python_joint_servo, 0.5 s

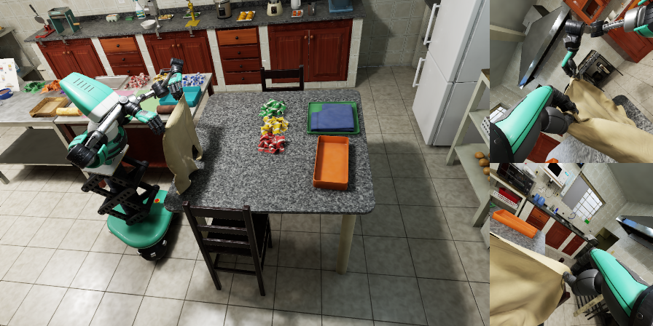R joints 149 46 -96 113 69 -97 79, 527 -173 1198, 37 -15 -92, 86 -33 40, 0, tips 27 51 119, 16 61 125, 4 51 121, -12 53 122, -28 55 109. L joints 100 45 -43 83 124 -81 -45, 528 125 1203, 22 -46 -86, 5 89 -46, 0, tips 10 -50 120, 23 -55 125, 3 -60 127, -13 -52 122, -23 -55 109. Torso joints 174. Base. Camera 1230 -1379 2109, -18 71 -68, 98 13 -13
right.servo_j([2.597, 0.809, -1.674, 1.969, 1.208, -1.686, 1.375])
right.gripper.move(0.000)
right.move_thumb(0.027, 0.051, 0.119)
right.move_index(0.016, 0.061, 0.125)
right.move_middle(0.004, 0.051, 0.121)
right.move_ring(-0.012, 0.053, 0.122)
right.move_little(-0.028, 0.055, 0.109)
left.servo_j([1.754, 0.794, -0.756, 1.455, 2.160, -1.412, -0.794])
left.gripper.move(0.000)
left.move_thumb(0.010, -0.050, 0.120)
left.move_index(0.023, -0.055, 0.125)
left.move_middle(0.003, -0.060, 0.127)
left.move_ring(-0.013, -0.052, 0.122)
left.move_little(-0.023, -0.055, 0.109)
torso.move(0.174)
base.move(0.000, 0.000, 0.000)

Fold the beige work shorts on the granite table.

right.servo_j([2.514, 0.789, -1.747, 1.912, 1.133, -1.574, 1.387])
right.move_thumb(0.021, 0.073, 0.105)
right.move_index(0.020, 0.039, 0.116)
right.move_middle(0.005, 0.050, 0.121)
left.servo_j([1.709, 0.752, -0.793, 1.374, 2.086, -1.381, -0.881])
left.move_thumb(0.020, -0.075, 0.105)
left.move_index(0.019, -0.036, 0.116)
left.move_middle(0.004, -0.046, 0.120)
left.move_ring(-0.012, -0.051, 0.122)
left.move_little(-0.027, -0.052, 0.109)
